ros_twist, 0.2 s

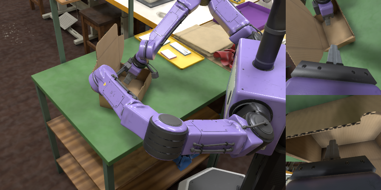R 562 -149 35, 44 -4 -90, 8 100 -1, 0. L 553 48 140, 10 -67 -74, -69 49 -53, 0. Base. Camera 226 894 884, 18 -74 -65, -96 -26 3

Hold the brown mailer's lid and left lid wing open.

right_twist: {linear: {x: 0.012, y: 0.119, z: -0.037}, angular: {x: 0.05, y: 0.43, z: -0.01}}
right_gripper: {position: 0.000}
left_twist: {linear: {x: 0.057, y: 0.072, z: 0.050}, angular: {x: -1.09, y: 0.74, z: 0.66}}
left_gripper: {position: 0.000}
cmd_vel: {linear: {x: 0.000, y: 0.000}, angular: {z: 0.00}}
